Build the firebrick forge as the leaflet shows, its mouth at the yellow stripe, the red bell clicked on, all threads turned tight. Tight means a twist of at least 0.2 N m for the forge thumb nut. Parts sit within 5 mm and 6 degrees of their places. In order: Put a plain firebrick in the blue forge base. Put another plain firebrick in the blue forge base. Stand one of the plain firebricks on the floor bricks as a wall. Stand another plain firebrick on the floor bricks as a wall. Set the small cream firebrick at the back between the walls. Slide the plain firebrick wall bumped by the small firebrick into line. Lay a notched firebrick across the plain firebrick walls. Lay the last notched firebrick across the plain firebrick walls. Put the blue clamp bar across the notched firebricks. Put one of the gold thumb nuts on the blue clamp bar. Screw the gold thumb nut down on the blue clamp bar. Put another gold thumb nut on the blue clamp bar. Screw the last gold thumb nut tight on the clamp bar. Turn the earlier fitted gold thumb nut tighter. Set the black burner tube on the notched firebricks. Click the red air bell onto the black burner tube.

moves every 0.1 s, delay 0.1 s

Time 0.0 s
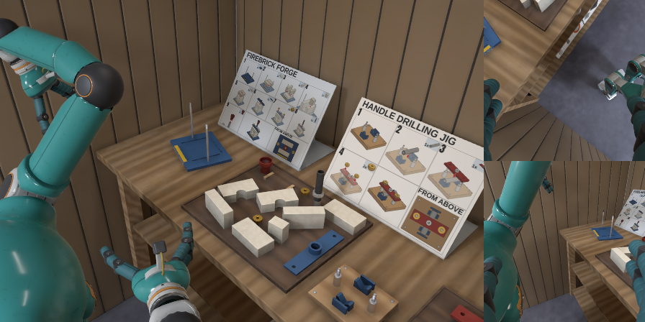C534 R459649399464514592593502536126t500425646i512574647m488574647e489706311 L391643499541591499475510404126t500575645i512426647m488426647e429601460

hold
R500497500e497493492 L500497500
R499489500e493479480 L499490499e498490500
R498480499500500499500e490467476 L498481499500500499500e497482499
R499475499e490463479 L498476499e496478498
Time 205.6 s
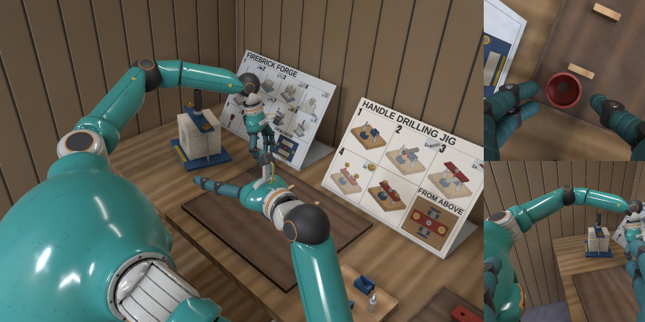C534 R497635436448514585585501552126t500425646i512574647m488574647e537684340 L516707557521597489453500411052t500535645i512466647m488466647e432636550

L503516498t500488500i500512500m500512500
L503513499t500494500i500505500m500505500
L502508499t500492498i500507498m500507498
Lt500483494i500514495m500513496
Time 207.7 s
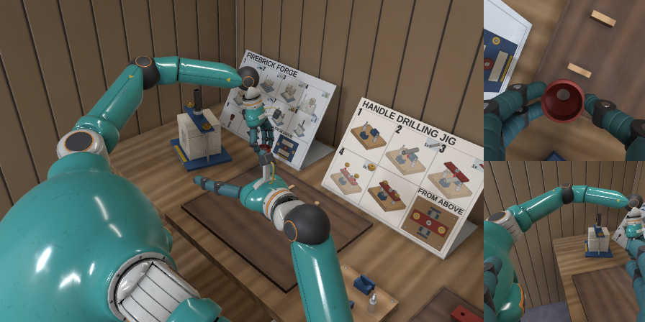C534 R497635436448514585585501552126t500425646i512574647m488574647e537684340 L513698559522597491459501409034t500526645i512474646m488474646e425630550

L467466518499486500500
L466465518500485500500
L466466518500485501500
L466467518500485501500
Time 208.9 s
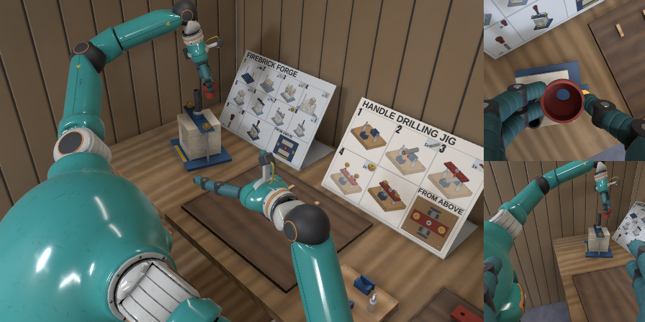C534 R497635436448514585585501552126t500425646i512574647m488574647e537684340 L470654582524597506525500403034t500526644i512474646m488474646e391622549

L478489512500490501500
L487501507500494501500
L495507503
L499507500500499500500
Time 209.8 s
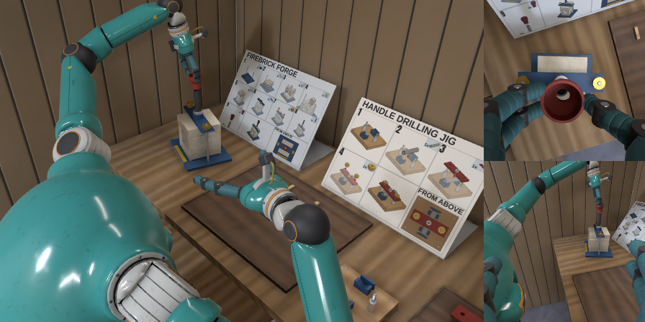C534 R497635436448514585585501552126t500425646i512574647m488574647e537684340 L462653587522597509537500407034t500526644i512474646m488474646e388623548

L502506502500500504500
L501505501
L500505500
L500506500
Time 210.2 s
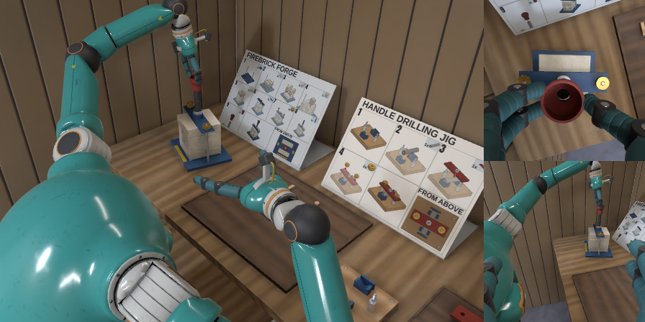C534 R497635436448514585585501552126t500425646i512574647m488574647e537684340 L462655587518598509537502407034t500526644i512474646m488474646e390623549

L500507500
L500507500
L500504500
hold
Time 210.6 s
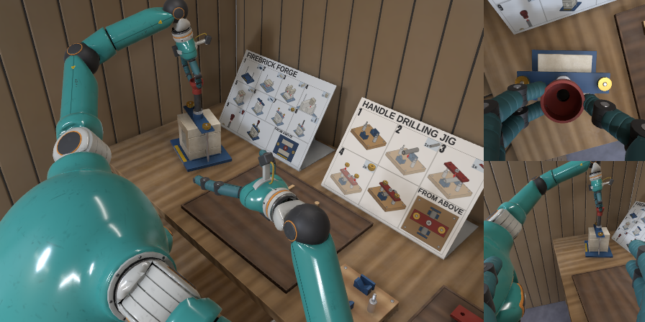C534 R497635436448514585585501552126t500425646i512574647m488574647e537684340 L462658587518598509537502407034t500526644i512474646m488474646e389624549

hold
L500503499
L500506500
L500508500
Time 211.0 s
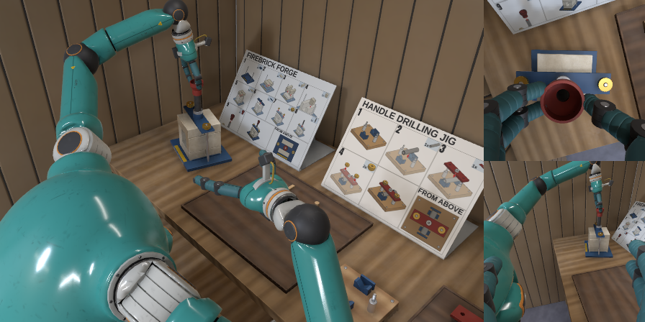C534 R497635436448514585585501552126t500425646i512574647m488574647e537684340 L462659587518598509537502407034t500526644i512474646m488474646e389624549

L501511500
L501513500
L500515501
L500514501
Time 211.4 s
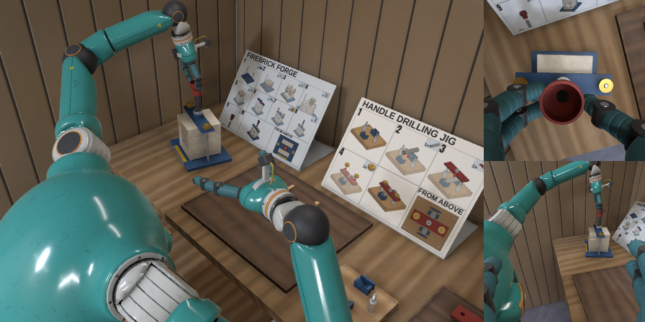C534 R496635435448514585585501552126t500425646i512574647m488574647e537684340 L462660587519598510537502407034t500525644i512474646m488473645e388625549

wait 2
L500512501
L500508501
L500503501
L500500501
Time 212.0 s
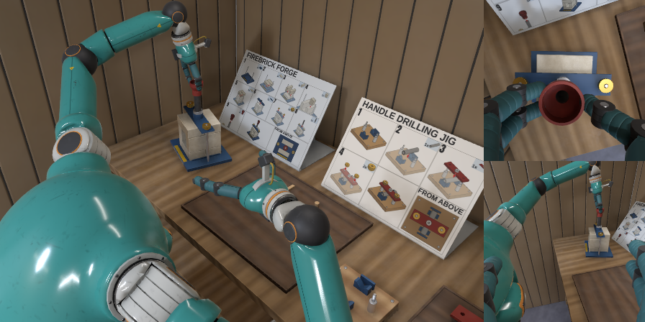C534 R497635435448514585585501552126t500425646i512574647m488574647e537684340 L462660587519598510537502407034t500525644i512474646m488473646e389625549

L500497500500500501500
L500494500
L500492500
L500492500
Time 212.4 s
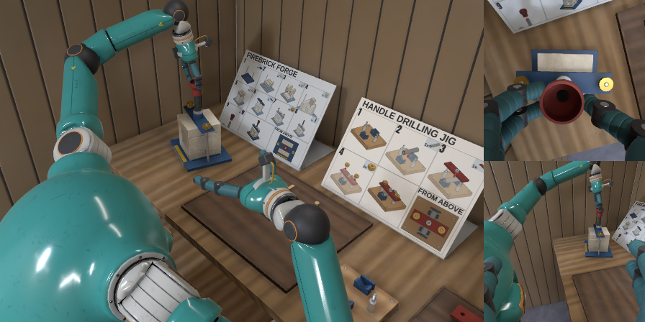C534 R497635436448514585585501552126t500425646i512574647m488574647e537684340 L462658587517598509537502407034t500525644i512474646m488474646e389624549

L501493500
hold
L500498499
L500498499
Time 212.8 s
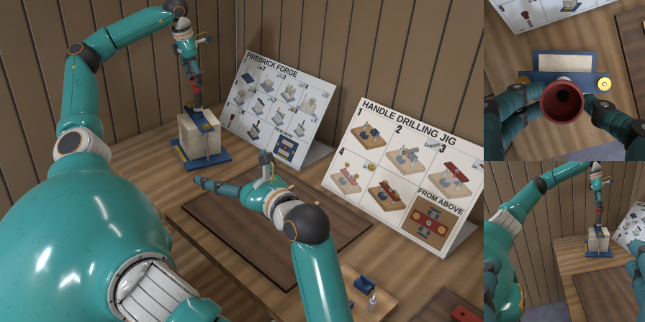C534 R497635436448514585585501552126t500425646i512574647m488574647e537684340 L462656587518598509537502407034t500525644i512474646m488474646e390624549

hold
L500499500
hold
L500502500
L500505500
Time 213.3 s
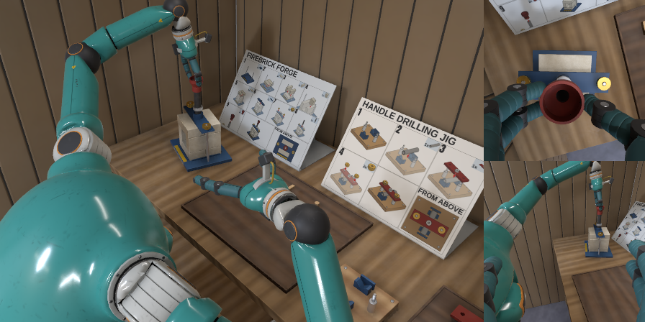C534 R497635436448514585585501552126t500425646i512574647m488574647e537684340 L462656587518598509537502407034t500525644i512474646m488474646e390624549

L500506500
L500506500t500478492i500518494m500518495
L500504500t500492498i500506499m500506499
Lt500501500i500499500m500499500
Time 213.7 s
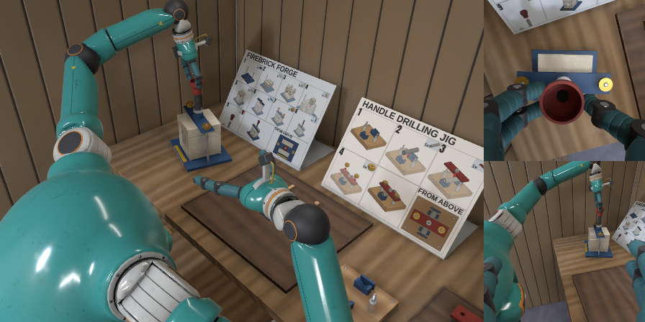C534 R497635436448514585585501552126t500425646i512574647m488574647e537684340 L462659587518598509537502407034t500525644i512474646m488473646e389625549

Lt500502500i500498500m500498500
Lt500503500i500497500m500497500
Lt500503500i500496500m500496500
Lt500507500i500494500m500494500
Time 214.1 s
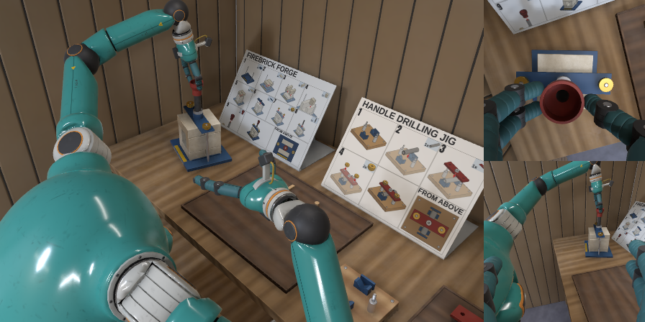C534 R497635436448514585585501552126t500425646i512574647m488574647e537684340 L462659587518598509537502407041t500529645i512470647m488470646e389624549

Lt500506501
Lt500505501m500497501
hold
hold
hold
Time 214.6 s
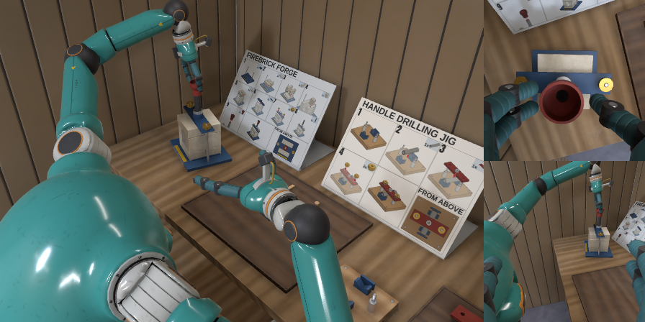C534 R497635436448514585585501552126t500425646i512574647m488574647e537684340 L462659587518598509537502407052t500535646i512466647m488465647e389624549

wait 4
L497493499
L495485497
L491480492500498498500
L488480487501494497500t500504500i500496500m500497500
L486486480502490495500t500509500i500491500m500492500
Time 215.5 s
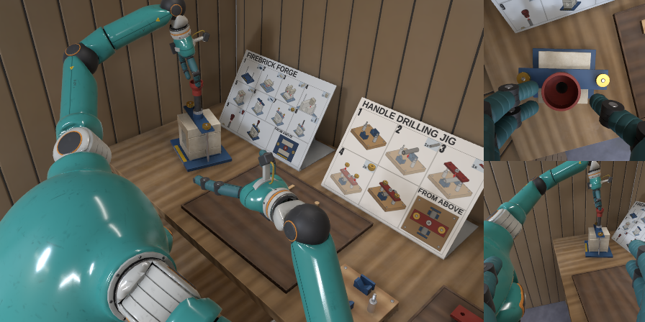C534 R497635436448514585585501552126t500425646i512574647m488574647e537684340 L460653585519598510539502408052t500535646i512465647m488465647e386624548

L485495473503487494500i500492500
L485500470503485493500
L485500469503485493500
L484500469504485493500
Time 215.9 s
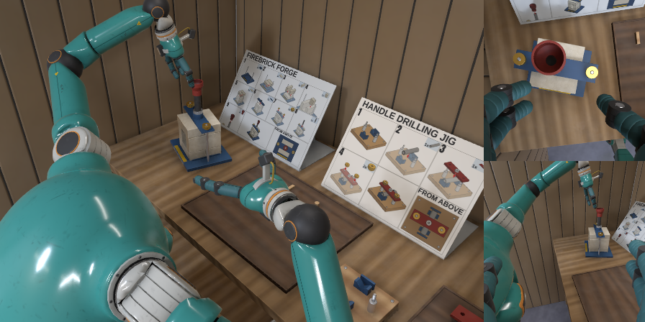C534 R497635436448514584585501552126t500425646i512574647m488574647e537684340 L454650573526595520557502418068t500543646i512458647m488458647e373630545

L485501469505485493500
L486501470504485494500
L486501472504486495500
L488501477504488496500
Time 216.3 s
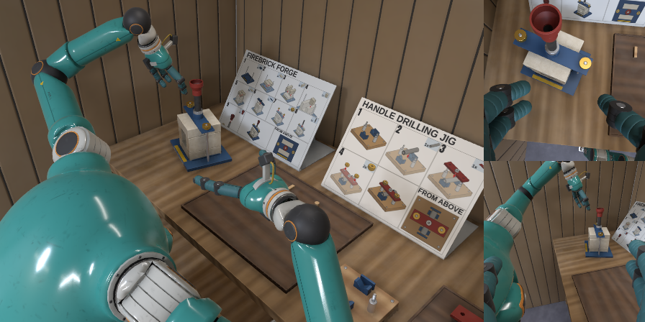C534 R497635436448514584585501552126t500425646i512574647m488574647e537684340 L447650560529590533574501433069t500544646i512457647m488458647e365634542

L491500481503491496500
L494500486502493497500
L496500491501495499500
L498500496
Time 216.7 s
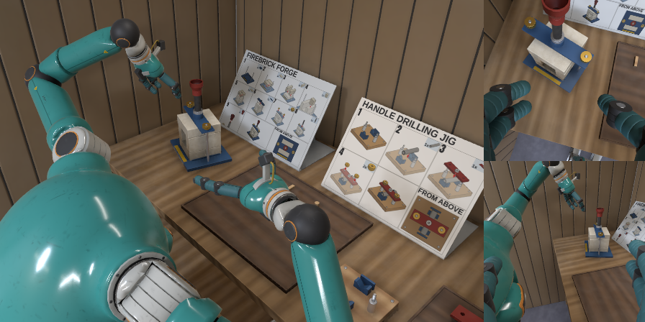C534 R497635436448514585585501552126t500425646i512574647m488574647e537684340 L444650553529586541582500443069t500544646i512457647m488458647e363636541

hold
hold
hold
hold
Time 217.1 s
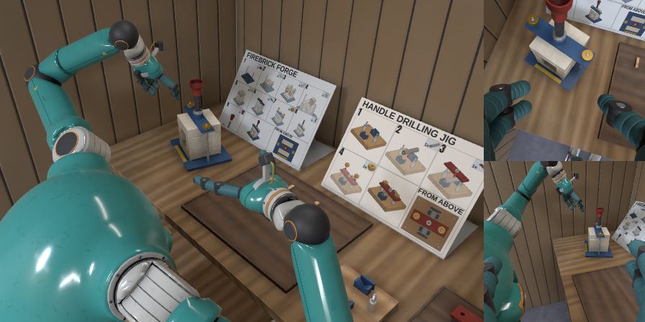C534 R497635436448514585585501552126t500425646i512574647m488574647e537684340 L443650552528587542583500444069t500544646i512457647m488458647e363635541

hold
hold
hold
hold
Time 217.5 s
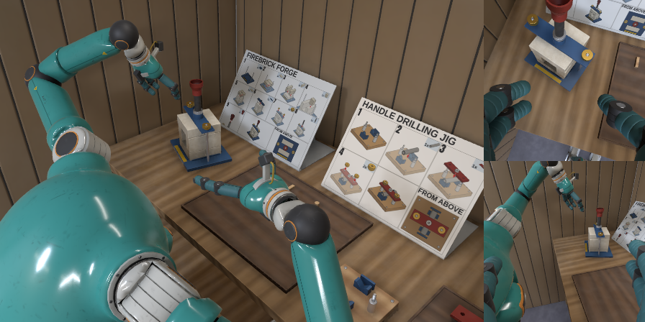C534 R497635436448514585585501552126t500425646i512574647m488574647e537684340 L443650552528587541583500444069t500544646i512457647m488458647e363635541

hold
hold
hold
hold
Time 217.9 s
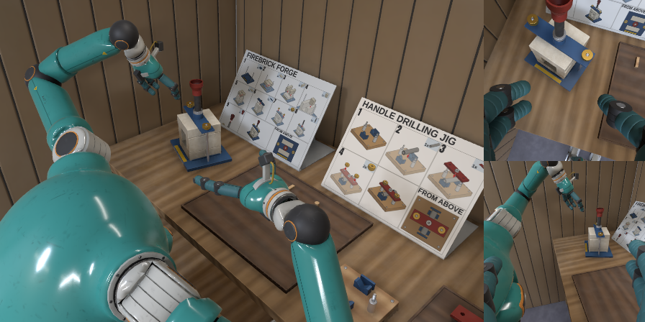C534 R497635436448514585585501552126t500425646i512574647m488574647e537684340 L443650552528587541583500444069t500544646i512457647m488458647e363635541

done
